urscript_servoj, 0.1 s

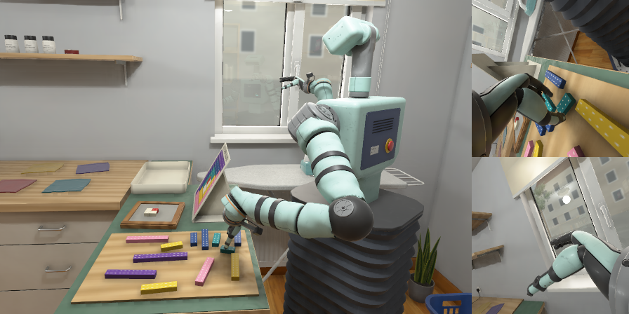R joints 40 28 8 129 44 -86 107, 514 -227 499, 74 64 -19, 66 -65 38, 81, tips 13 -10 103, 18 89 104, 3 90 105. L joints -54 34 24 132 93 -62 -61, 154 396 46, 25 20 -95, -61 79 1, 25, tips 13 -13 104, 13 -65 105, 6 -37 62. Torso joints 365. Base. Camera -496 944 551, 72 -64 -27, -66 -75 2
servoj([0.6902, 0.4973, 0.1482, 2.2583, 0.7669, -1.4941, 1.8623]) # right
rq_move(0) # right
set_thumb([0.013, -0.010, 0.103]) # right
set_index([0.018, 0.089, 0.104]) # right
set_middle([0.003, 0.090, 0.105]) # right
servoj([-0.9449, 0.5939, 0.4265, 2.3108, 1.6144, -1.0851, -1.0585]) # left
rq_move(175) # left
set_thumb([0.013, -0.013, 0.104]) # left
set_index([0.013, -0.065, 0.105]) # left
set_middle([0.006, -0.037, 0.062]) # left
set_torso([0.365])
set_base([0.000, 0.000, 0.0000])

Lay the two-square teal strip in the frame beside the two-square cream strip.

servoj([-0.9373, 0.5923, 0.4190, 2.3015, 1.6091, -1.0842, -1.0620]) # left
rq_move(178) # left
set_thumb([0.013, -0.014, 0.104]) # left
set_index([0.013, -0.064, 0.105]) # left
